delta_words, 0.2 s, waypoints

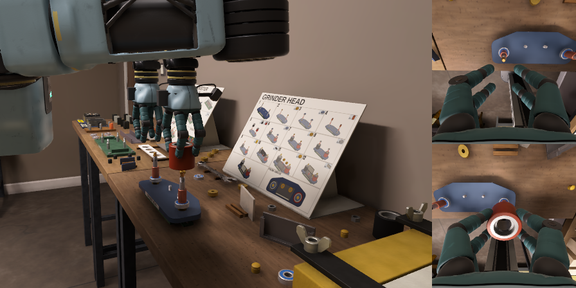R -68 163 701, 1 100 0, 47 0 -88, 34, tips 20 -24 129, 19 26 131, -19 27 131, -19 -26 130. L -173 168 861, 1 100 0, 47 0 -88, 31, tips 19 23 131, 19 -24 131, -19 -23 131, -19 22 131. Base. Camera 334, 1 21 98, 100 -3 0

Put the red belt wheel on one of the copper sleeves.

R right 2 down 25 tipaway 0 close 15t499532484i500451468m500451468r500548469 L right 0 open 1t500500500i500500500m500500500r500500500 B500500500
